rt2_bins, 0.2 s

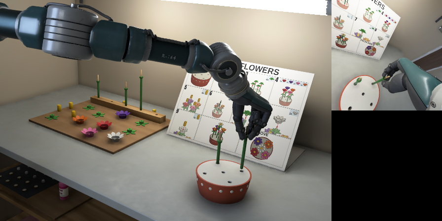R 222 -842 162, 2 0 -100, 72 -69 1, 5, tips 16 38 124, 24 60 125, 6 56 125, -10 43 57, -22 42 51. Base. Camera -699 -898 543, 90 26 -34, 29 -96 3

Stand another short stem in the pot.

0 129 128 125 125 127 128 255 128 128 128 128 128 128 128 128 128 128 128 128 128 128 128 128 128 128
